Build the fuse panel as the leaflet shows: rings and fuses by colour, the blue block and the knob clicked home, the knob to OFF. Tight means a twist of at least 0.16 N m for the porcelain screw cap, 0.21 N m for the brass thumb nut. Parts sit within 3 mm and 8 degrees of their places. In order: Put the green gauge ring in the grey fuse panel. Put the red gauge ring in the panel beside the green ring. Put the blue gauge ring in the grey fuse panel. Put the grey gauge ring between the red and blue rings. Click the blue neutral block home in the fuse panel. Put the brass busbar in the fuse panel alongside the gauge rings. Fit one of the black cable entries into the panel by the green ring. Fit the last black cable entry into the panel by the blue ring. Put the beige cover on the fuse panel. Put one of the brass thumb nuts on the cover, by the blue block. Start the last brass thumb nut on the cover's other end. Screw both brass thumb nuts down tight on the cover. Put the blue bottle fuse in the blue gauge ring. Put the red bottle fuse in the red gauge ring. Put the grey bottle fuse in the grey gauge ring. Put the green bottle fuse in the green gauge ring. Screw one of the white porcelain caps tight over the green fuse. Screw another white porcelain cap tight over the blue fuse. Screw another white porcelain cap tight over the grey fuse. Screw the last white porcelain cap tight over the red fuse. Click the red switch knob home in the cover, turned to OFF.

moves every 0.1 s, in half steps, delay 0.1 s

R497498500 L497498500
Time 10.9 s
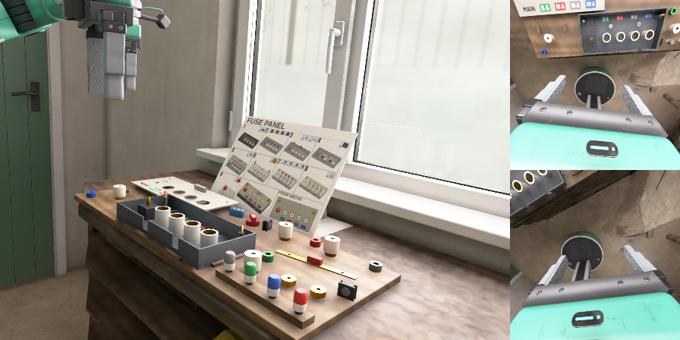C512 R448507374500600499550500413110e441466283 L424506465500600499550499414110e344464513

B504498504
B513494513
B526489524
B537484534
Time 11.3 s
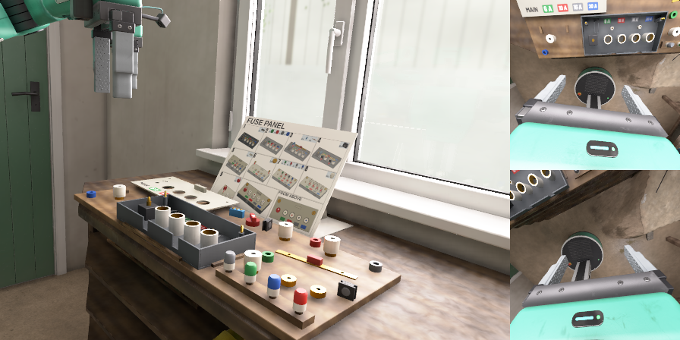C512 R453506380500600500553500415110e451466289 L425505469501600500554499416110e345464514

B545481542
B548479546
B548480545
B543482540
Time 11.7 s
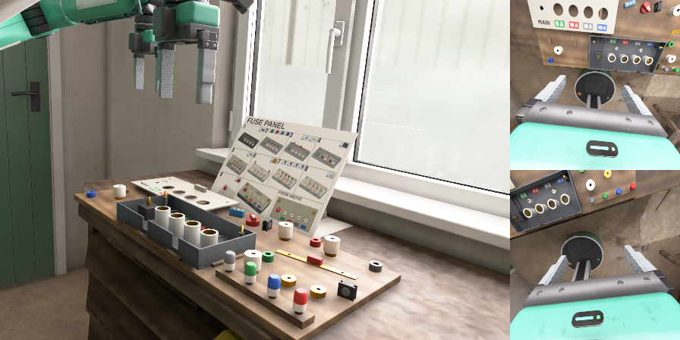C512 R474507402499600499564500423110e482466311 L435506487500600499564500424110e348464521

B534485532
B523490523
B511496511
hold
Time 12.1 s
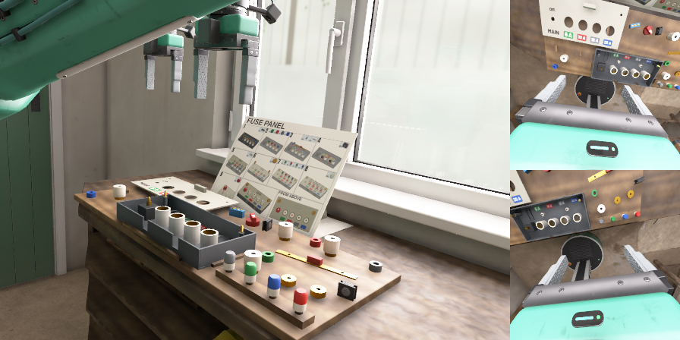C512 R483507415499600499569500428110e497466324 L438506497500600499570499428110e348464524

hold
hold
hold
hold
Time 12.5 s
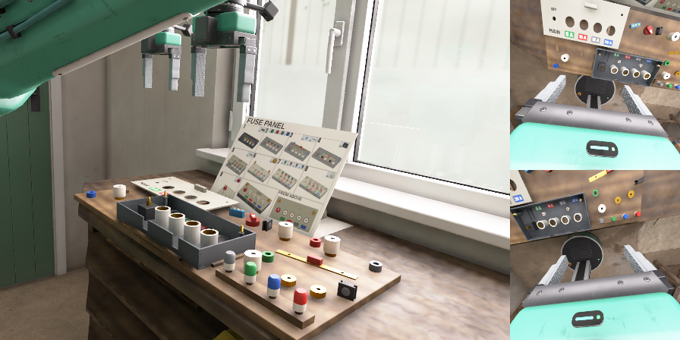C512 R482506415500600499569500428110e497466325 L437505497500600500570499428110e348464524

hold
hold
R497498500 L494494500500500500460
R503502503 L490496503500500500460
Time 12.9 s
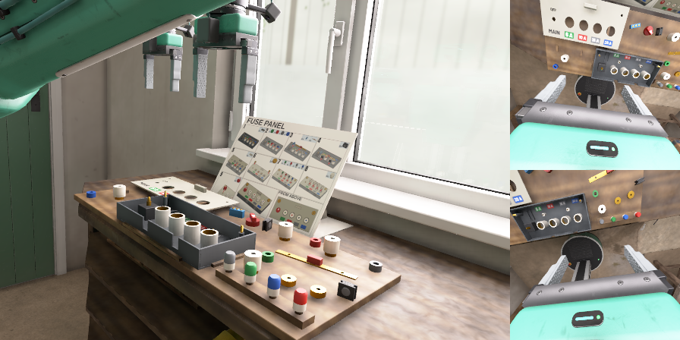C512 R482507415500600499569500428110e497466325 L437505497500600499570499428109e348464524

R512526508 L478518508500500500460
R522552516500500500460 L461542513500500500460
R534572524500500500460 L439566521500500500467
R546578532500500500460e515526524 L418578528
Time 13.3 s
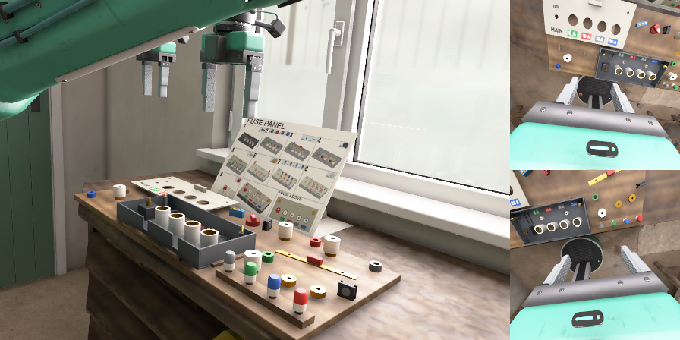C512 R487517418499600499569500428076e500471327 L429514500500600500570500428042e340469528

R555582540502500499461e516524531 L399584536e400548531
R561582543e517528538 L386584540e387550526
R561582540e517532541 L382586541e381556518
R558582537e515532542 L386586540e383560508
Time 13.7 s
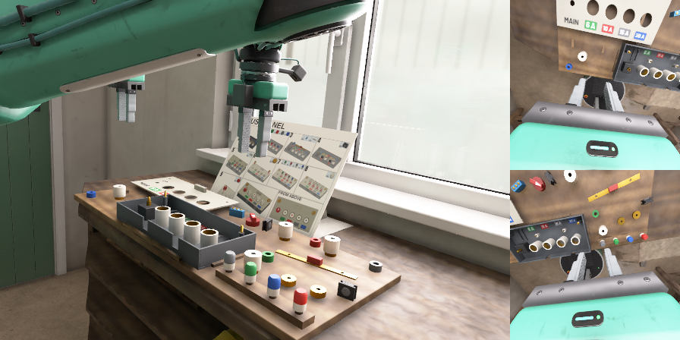C512 R500535427500600499569500428037e503476334 L406533508501600500570499428037e316480534

R550582531e514532538 L400584534e394556499
R538582523e512534532 L414584526e414550495
R523584514e511534525 L438584519e439544494
R512584508e510534521 L458584512e462538496
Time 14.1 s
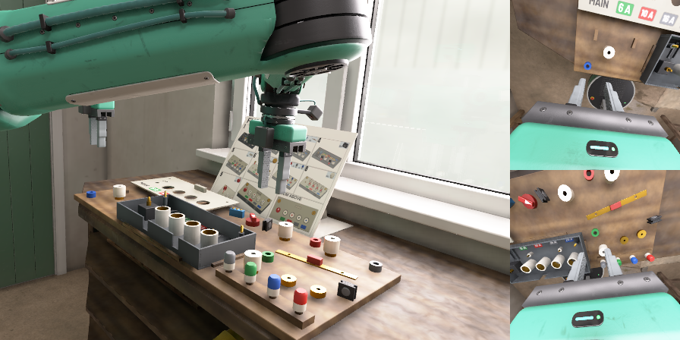C512 R509554432500600499569499428037e505484340 L388552515501600500570499428037e296492533

R505582503e509534516 L477584507e489534499
R502580499e507532515 L490582501e503530503
R500574497e506530513 L497576500e510526505
R499564498e505528515 L499564498e512520505
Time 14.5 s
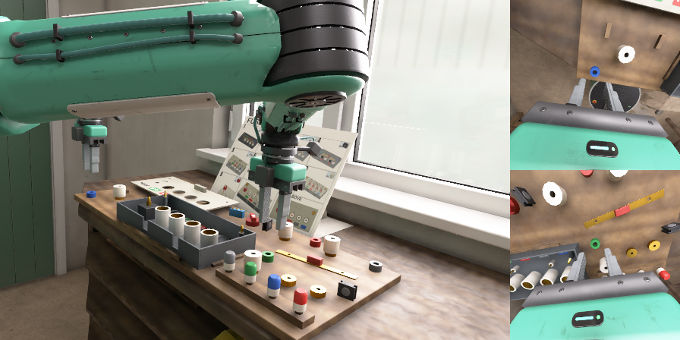C512 R510572432500600499569499428037e507490343 L385570516500600500570500428037e294498533

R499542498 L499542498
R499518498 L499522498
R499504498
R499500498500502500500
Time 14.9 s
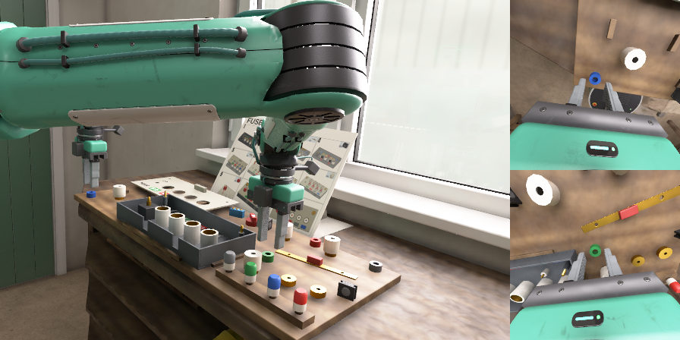C512 R510578432500600499569499428037e507493344 L385577516500600500570500428037e295500534

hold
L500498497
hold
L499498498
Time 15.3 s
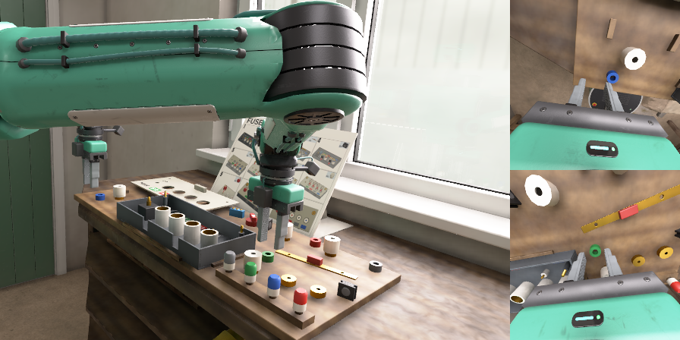C512 R510578432500600499569499427037e507493344 L385577516500600500570500428037e295500534

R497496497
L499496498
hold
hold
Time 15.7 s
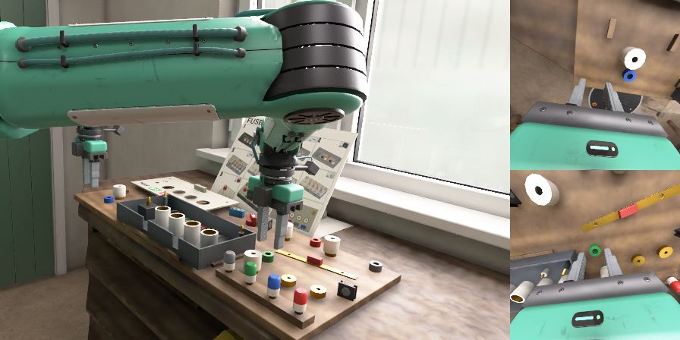C512 R510578432500600499569499427037e507493344 L385576516500600500570500428037e295500534

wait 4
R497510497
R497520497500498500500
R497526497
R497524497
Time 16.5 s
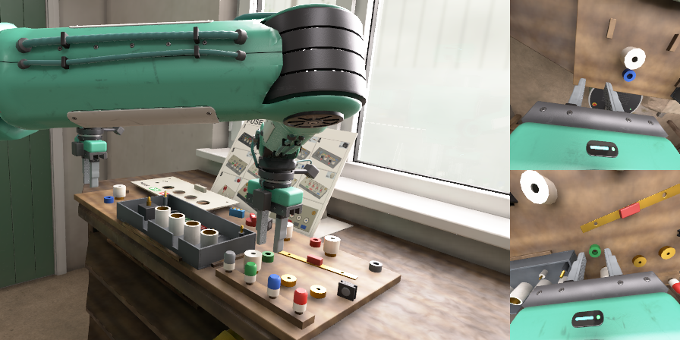C512 R510581432500600499569499428037e508495345 L385576516500600500570500428037e295500534

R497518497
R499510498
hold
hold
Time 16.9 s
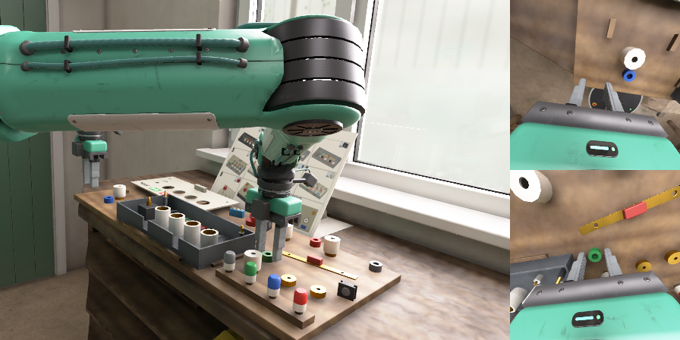C512 R509585432500600499569499428037e508496345 L385576516500600500570500428037e295500534

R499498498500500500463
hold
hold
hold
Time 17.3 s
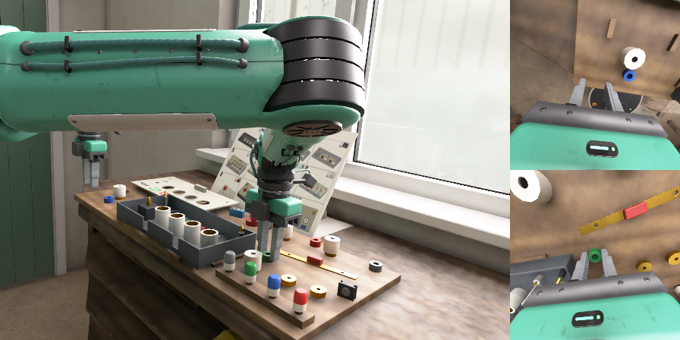C512 R509585432500600499569499428023e508496345 L385576516500600500570500428037e295500534

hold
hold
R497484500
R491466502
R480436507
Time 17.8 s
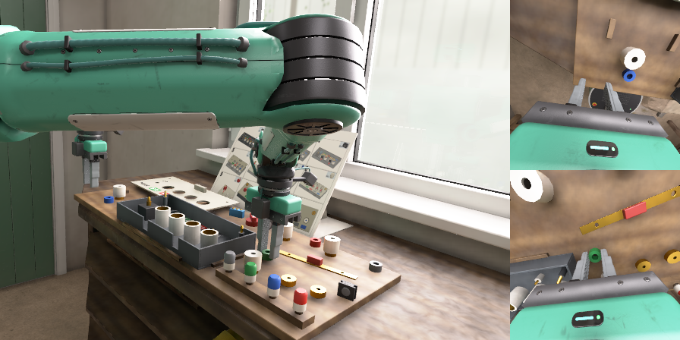C512 R509581432500600499569499428023e508495345 L385576516500600500570500428037e295500534

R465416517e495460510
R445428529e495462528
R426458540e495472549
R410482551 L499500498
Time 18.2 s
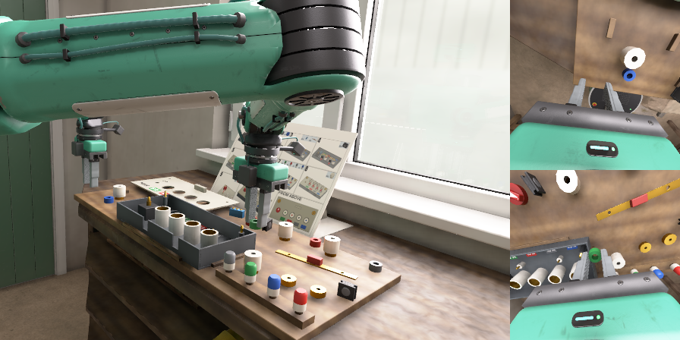C512 R497568439501600499569499428023e506487350 L385576516500600500570500428037e295500534

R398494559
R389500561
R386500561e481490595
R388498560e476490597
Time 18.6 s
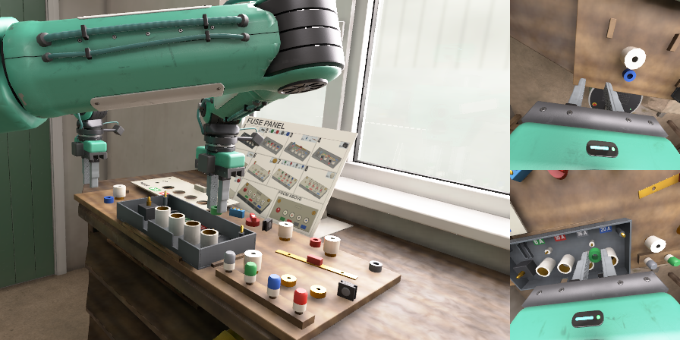C512 R474567452501600499569499428023e504485369 L385576516500600500570500428037e295500534

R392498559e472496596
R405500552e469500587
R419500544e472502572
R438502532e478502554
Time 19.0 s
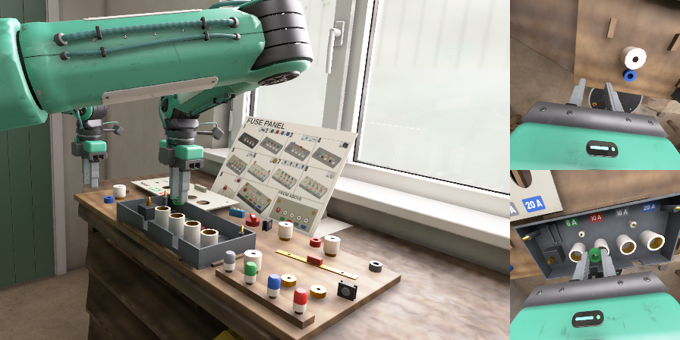C512 R453567465501600499569499428023e497484388 L384577516500600500570500428037e295500534

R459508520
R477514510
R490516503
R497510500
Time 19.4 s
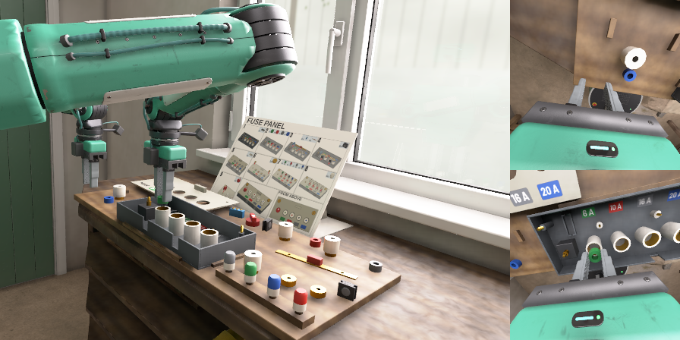C512 R447570468501600499569499428023e494485394 L384577516500600500570500428037e295500534

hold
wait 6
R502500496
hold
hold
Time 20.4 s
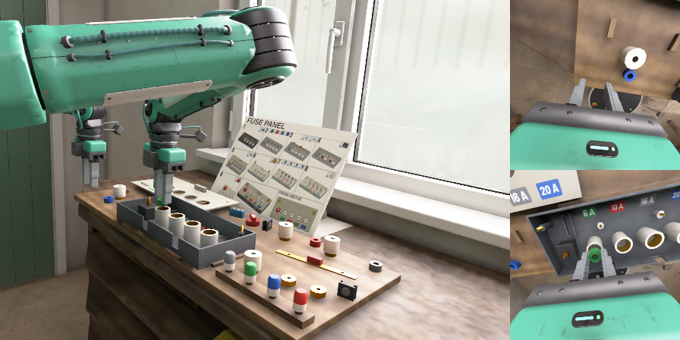C512 R447571468501600499569499428023e495486394 L384576516500600500570500428037e295500534

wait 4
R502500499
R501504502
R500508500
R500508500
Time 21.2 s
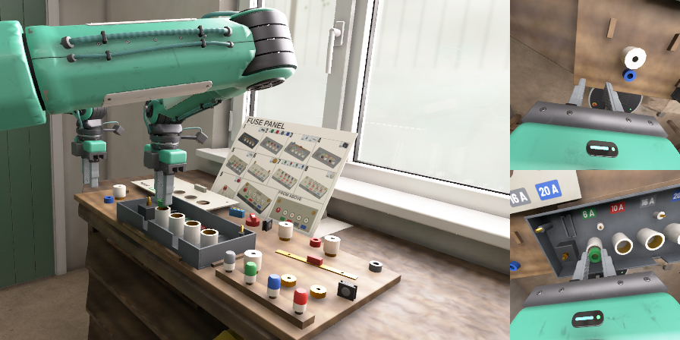C512 R448572468501600499569499428023e494486394 L384576516500600500570500428037e295500534

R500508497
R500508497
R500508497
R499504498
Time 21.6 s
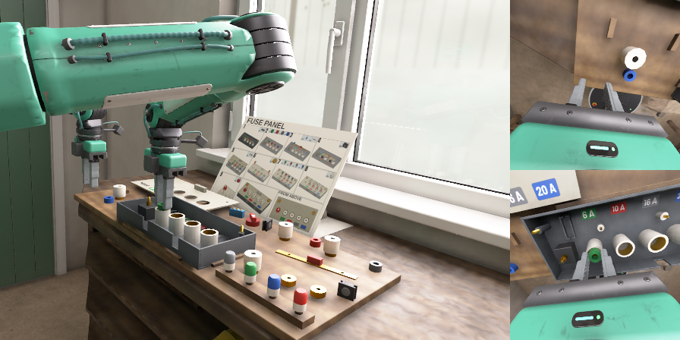C512 R448574468501600499569499428023e495488395 L384576516500600500570500428037e295500534

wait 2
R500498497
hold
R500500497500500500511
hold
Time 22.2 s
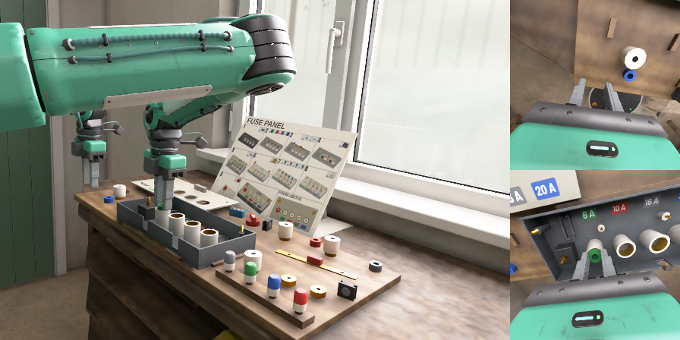C512 R448575468501600499569499428025e495488395 L384576516500600500570500428037e295500534

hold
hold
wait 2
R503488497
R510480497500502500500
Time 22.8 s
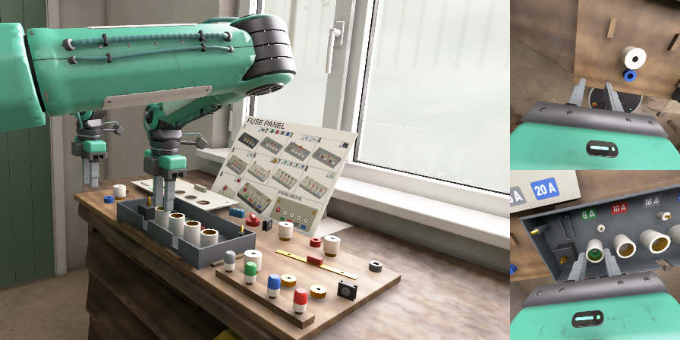C512 R448574468501600499569499428034e495488395 L384577516500600500570500428037e295500534

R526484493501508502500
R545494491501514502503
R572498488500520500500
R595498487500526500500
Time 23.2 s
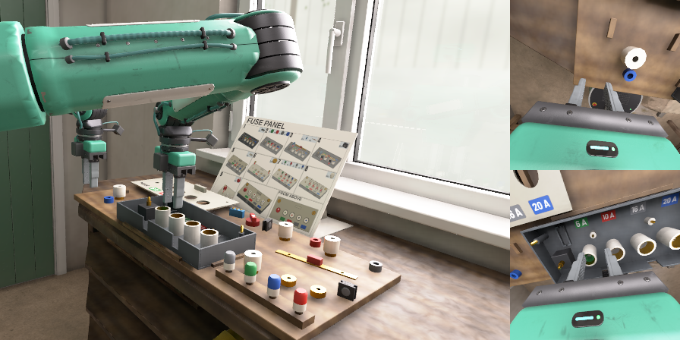C512 R458572467500600500562500421037e498487388 L384576516500600500570499428037e295500534

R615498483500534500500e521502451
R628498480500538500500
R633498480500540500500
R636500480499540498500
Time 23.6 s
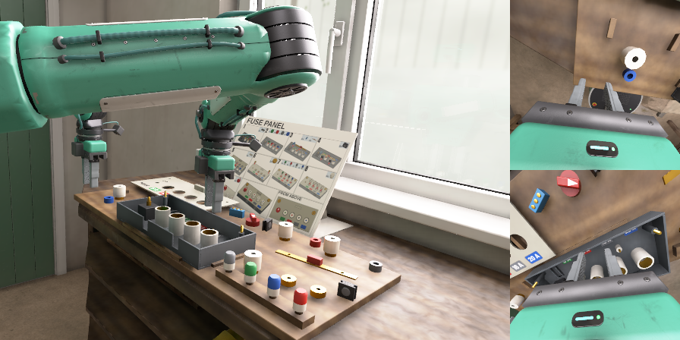C512 R484572463499600499538500407037e502489376 L384576516500600500570500428037e295500534

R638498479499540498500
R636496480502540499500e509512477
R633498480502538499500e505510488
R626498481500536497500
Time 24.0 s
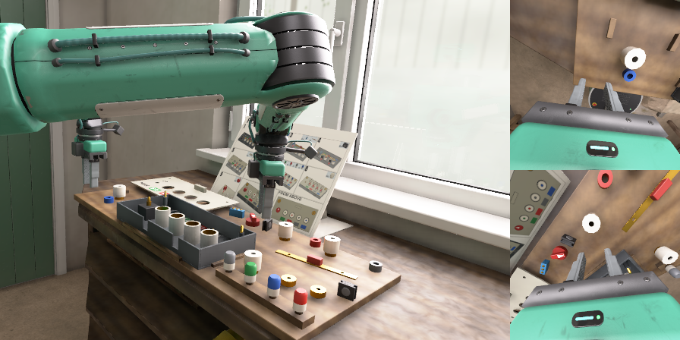C512 R514572459500600499509499400037e505491370 L385576516500600500570500428037e295500534

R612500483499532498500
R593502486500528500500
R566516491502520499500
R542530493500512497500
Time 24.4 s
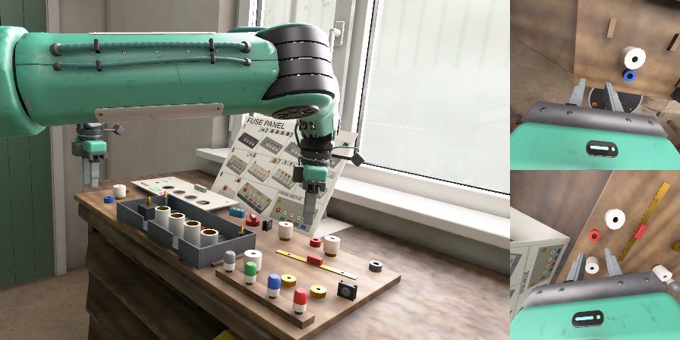C512 R535573456499600499488499401037e505495371 L385576516500600500570500428037e295500534

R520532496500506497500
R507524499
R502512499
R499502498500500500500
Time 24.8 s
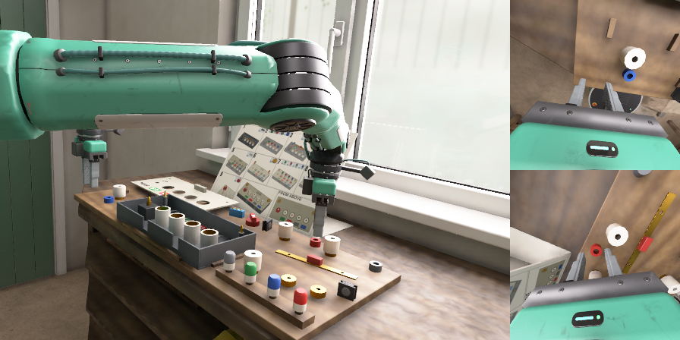C512 R538579456500600499485499401037e505498372 L385576516500600500570500428037e295500534

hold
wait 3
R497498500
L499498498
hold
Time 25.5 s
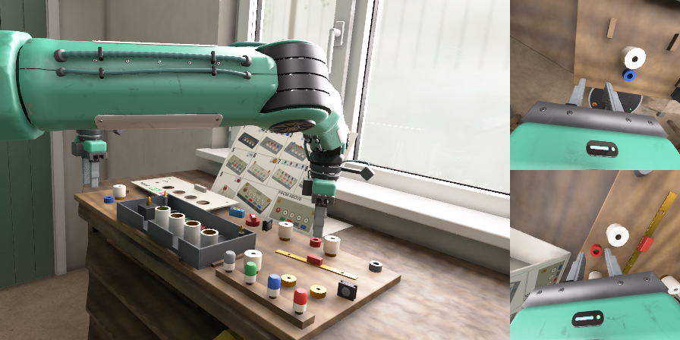C512 R538579456500600499485499401037e505498373 L385576516500600500570500428037e295500534

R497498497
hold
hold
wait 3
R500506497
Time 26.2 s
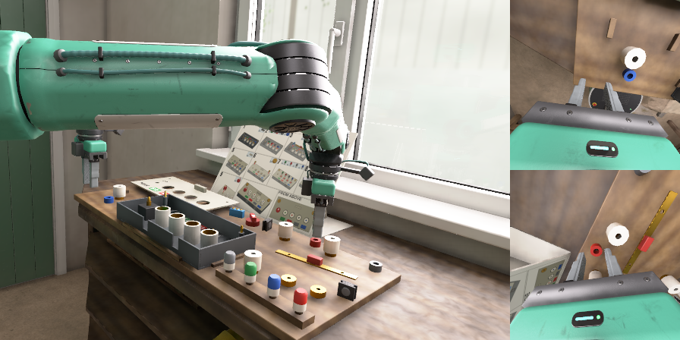C512 R538579456500600499485499401037e505498372 L385576516500600500570500428037e295500534

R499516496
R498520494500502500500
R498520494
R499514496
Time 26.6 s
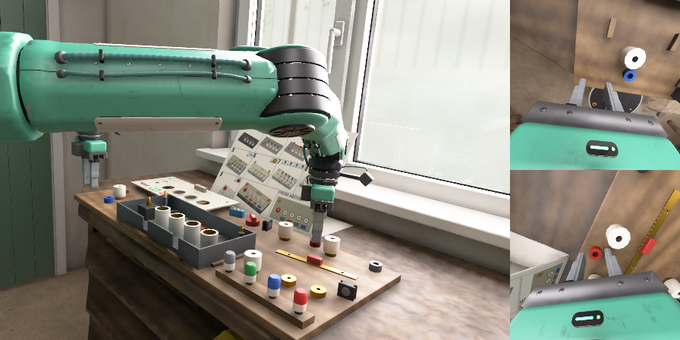C512 R538583455500600499484499401037e505500372 L385576516500600500570500428037e295500534

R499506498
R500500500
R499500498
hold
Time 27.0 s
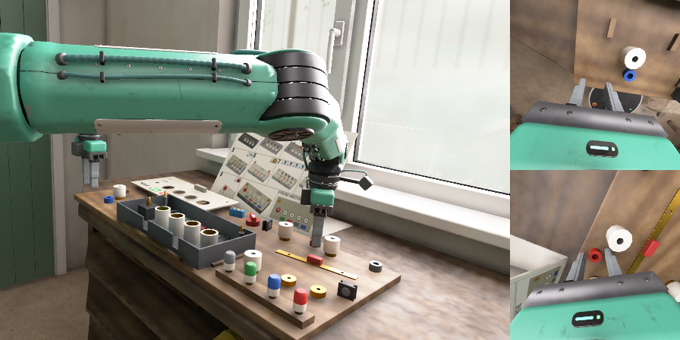C512 R538584455500600499484499401037e505501373 L385576516500600500570500428037e295500534

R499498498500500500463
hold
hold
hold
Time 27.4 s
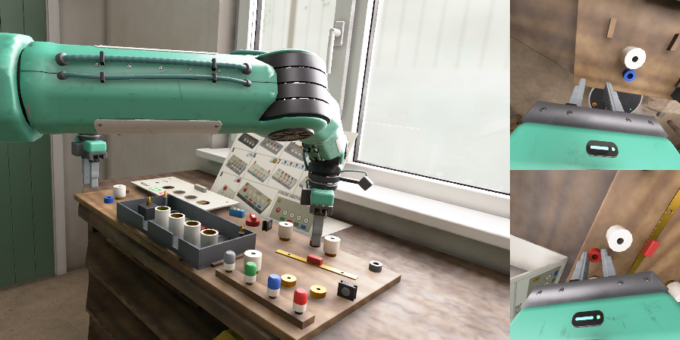C512 R538584455500600499484499401023e505501373 L385576516500600500570500428037e295500534

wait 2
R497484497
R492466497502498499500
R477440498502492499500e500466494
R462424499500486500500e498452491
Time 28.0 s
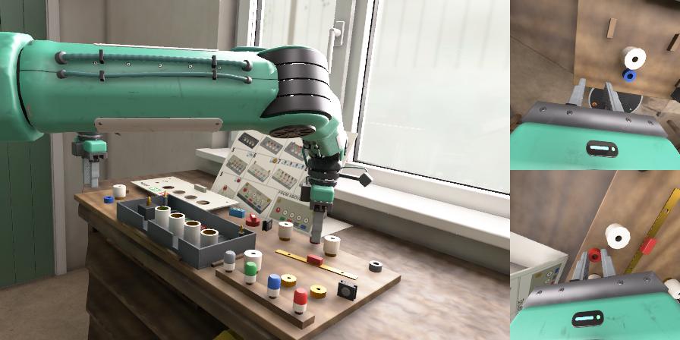C512 R536580455501600500486500401023e505497371 L385576516500600500570500428037e295500534

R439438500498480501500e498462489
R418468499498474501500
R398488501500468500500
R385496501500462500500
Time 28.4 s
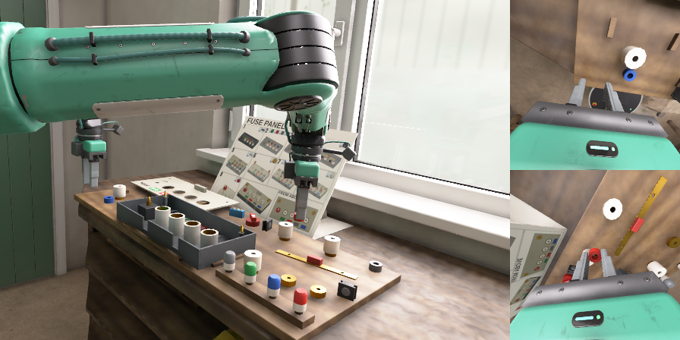C512 R522569456501600499503499400023e505490367 L384576516500600500570500428037e295500534

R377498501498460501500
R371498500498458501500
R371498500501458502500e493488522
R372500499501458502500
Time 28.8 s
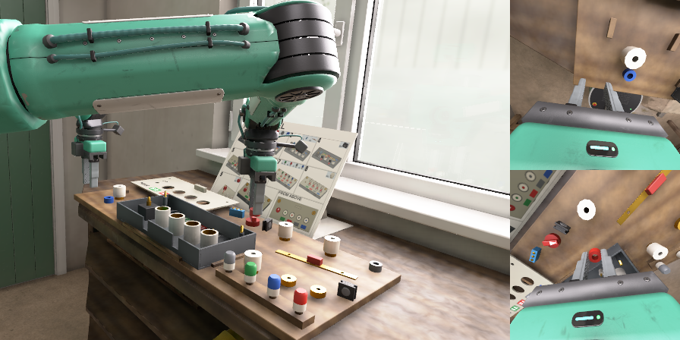C512 R495569457501600499533499406023e504487369 L384576516500600500570500428037e295500534

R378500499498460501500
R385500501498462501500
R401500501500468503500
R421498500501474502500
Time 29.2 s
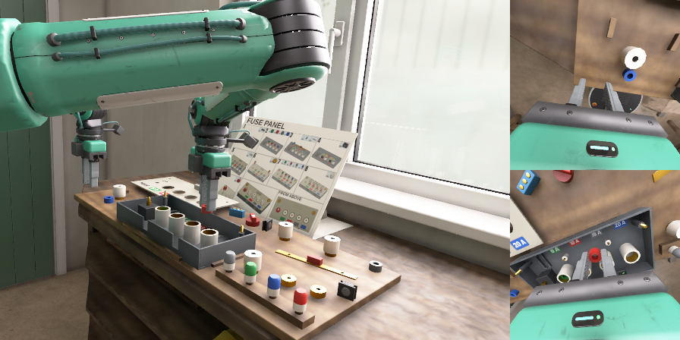C512 R469569457501600499559499419023e502486376 L384576516500600500570500428037e295500534

R445498497500482500500e489494528
R466500497500488500500e491494521
R482504497
R493508498
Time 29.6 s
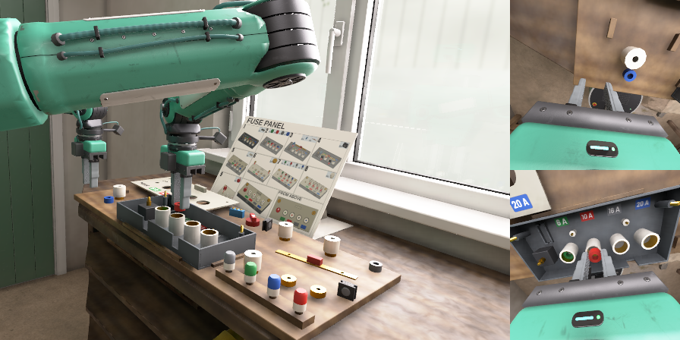C512 R458570458501600499569499427023e500485381 L384576516500600500570500428037e295500534

R499506498
R500502497
hold
hold
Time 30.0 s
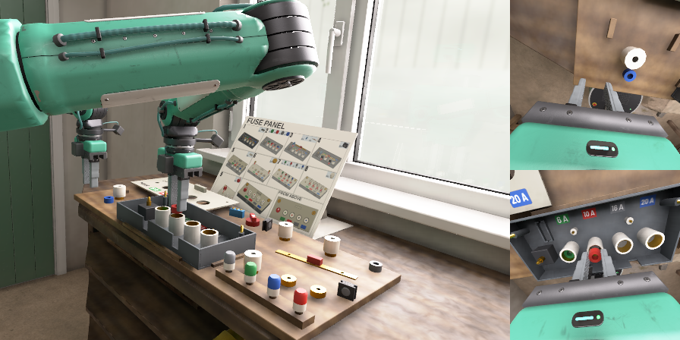C512 R458571458501600499569499427023e500485381 L384576516500600500570500428037e295500534

hold
hold
hold
R502498496
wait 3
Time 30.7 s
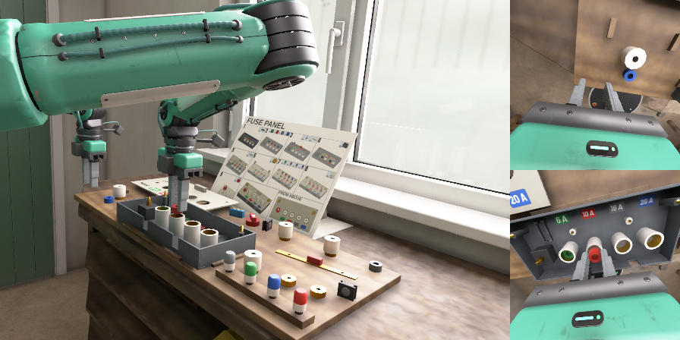C512 R458571457501600499569499427023e500485381 L384576516500600500570500428037e295500534

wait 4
R500502500
R500506500
R500508500
R499508498
R499508498
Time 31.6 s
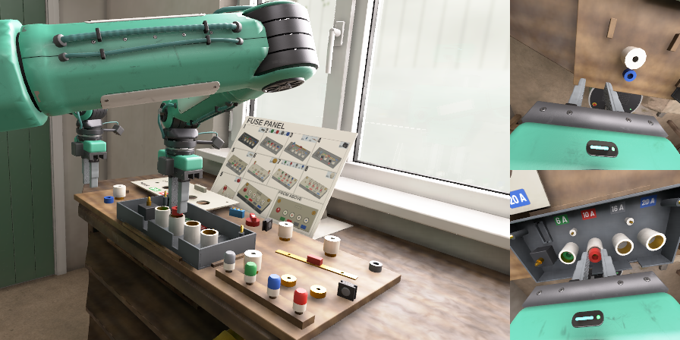C512 R458572458501600499569499427023e500486381 L384576516500600500570500428037e295500534

R500508497
R500508497
R500506497
hold
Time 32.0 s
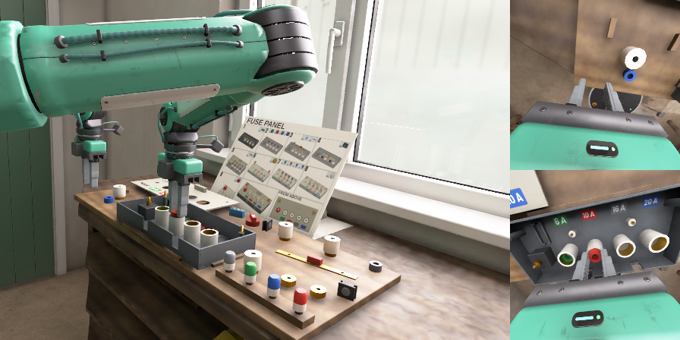C512 R458575458501600499569499427023e500488382 L384576516500600500570500428037e295500534

hold
hold
R500498497500500500511
hold
hold
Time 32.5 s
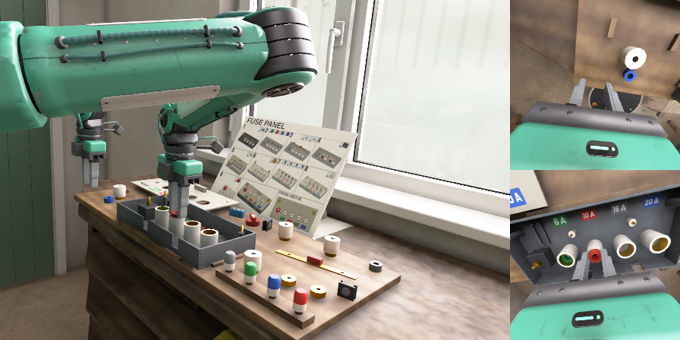C512 R458575458501600499569499427034e500488382 L384576516500600500570500428037e295500534

hold
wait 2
R502482496 L502498496
R507468496 L506498495
R525472492 L513498491
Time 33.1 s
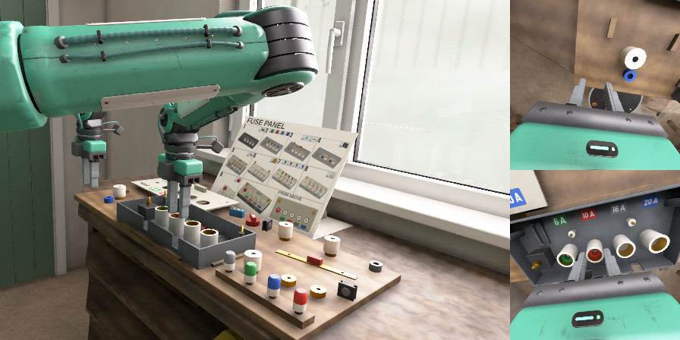C512 R459572458501600499569499427034e501486380 L385577516500600500570500428037e296500534

R544484486500502500503 L522498486
R570492480500506500500 L534498478
R593496473500508500500e515504447 L542496475
R613498469500508500500e516506439 L546498474
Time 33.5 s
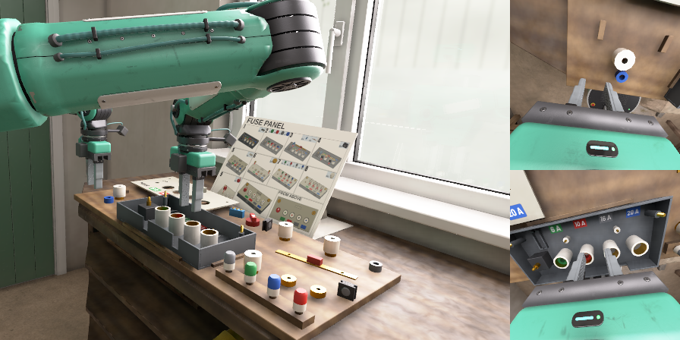C512 R470569455501600499567499425037e503486371 L391576513500600500570500428037e304500536

R624498467502508499500e515510437 L544498475
R630498464502508499500e513516439 L537498479
R632498463500508500500e509514450 L528500484
R633498465500510500500e506512461 L515506490
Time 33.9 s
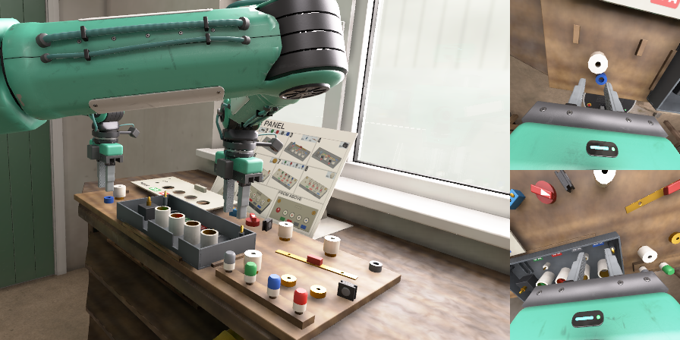C512 R498569447500600499562499422037e506488357 L400576508500600500570500428037e314499537

R633498465502510499500e505514472 L506510495
R632496466500510497500 L500508497
R632496466499510498500
R632498466500508500500
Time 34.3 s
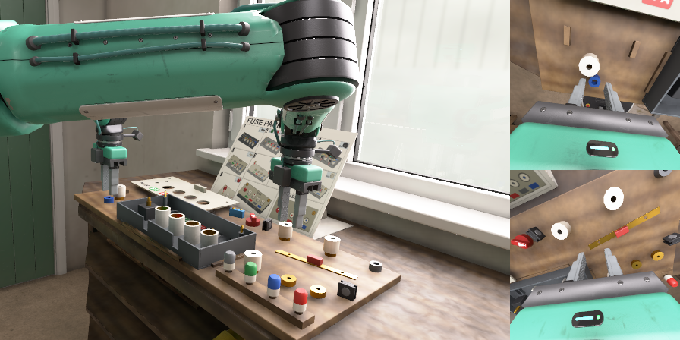C512 R527569439500600499556499417037e507491351 L401578507500600500570500428037e315500537

R629500466502508499500
R616502469500508497500
R600508475500508497500e500520534
R577528482500506497500e500524540
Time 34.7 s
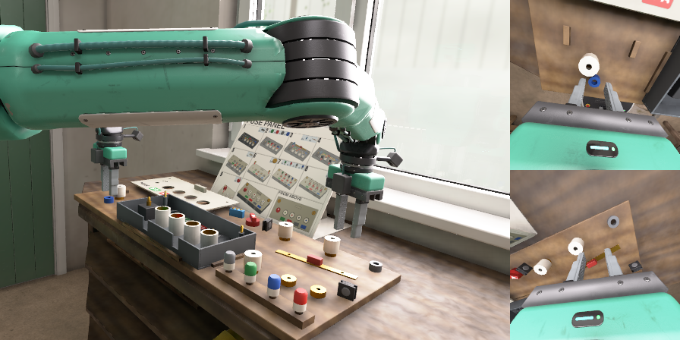C512 R554570432499600499551500414037e508496354 L401578507500600500570500428037e315500537

R552544487
R529540494500502497500
R511526498
R502512499 L499498498
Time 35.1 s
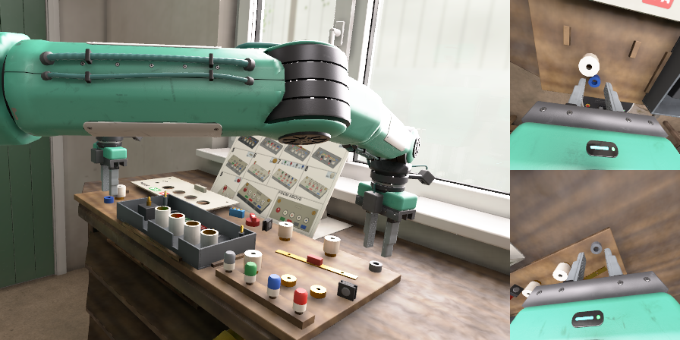C512 R564578429500600499548499413037e508501358 L401578507500600500570500428037e315500537

hold
R497496500500500500500
hold
hold
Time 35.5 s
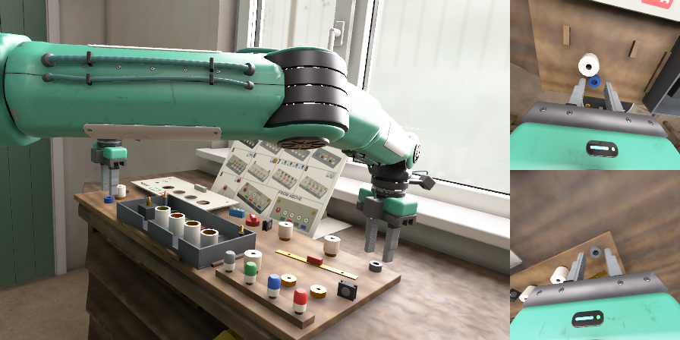C512 R565579429500600499548499413037e507501359 L401578507500600500570500428037e315500537

R499498498
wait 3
L497506500
L497516500
L496520498
